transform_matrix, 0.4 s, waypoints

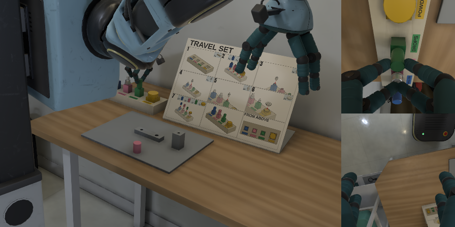R 259 -397 1137, 0 0 -100, 0 100 0, 112, tips 19 -66 131, 19 66 131, -19 66 131, -19 -66 131. L 542 341 866, -6 29 -96, -98 -21 -1, 14, tips 19 14 130, 19 -16 131, -19 -5 127, -19 6 127. Base. Camera -348 -750 1350, 64 65 -41, 73 -68 6
right matrix: -1.000 0.000 -0.003 0.259 0.000 1.000 0.002 -0.397 0.003 0.002 -1.000 1.137; gripper: 0.112; thumb: 0.019 -0.066 0.131; index: 0.019 0.066 0.131; middle: -0.019 0.066 0.131; ring: -0.019 -0.066 0.131
left matrix: 0.199 -0.978 -0.056 0.542 -0.934 -0.207 0.291 0.341 -0.296 -0.005 -0.955 0.866; gripper: 0.014; thumb: 0.019 0.014 0.130; index: 0.019 -0.016 0.131; middle: -0.019 -0.005 0.127; ring: -0.019 0.006 0.127
base: 0.000 0.000 0.000

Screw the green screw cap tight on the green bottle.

right matrix: -1.000 0.000 -0.001 0.260 0.000 1.000 0.001 -0.397 0.001 0.001 -1.000 1.137
left matrix: 0.192 -0.980 -0.056 0.542 -0.936 -0.200 0.289 0.341 -0.295 -0.003 -0.956 0.866; gripper: 0.023; thumb: 0.019 0.018 0.130; index: 0.019 -0.021 0.131; middle: -0.019 -0.009 0.127; ring: -0.019 0.009 0.127
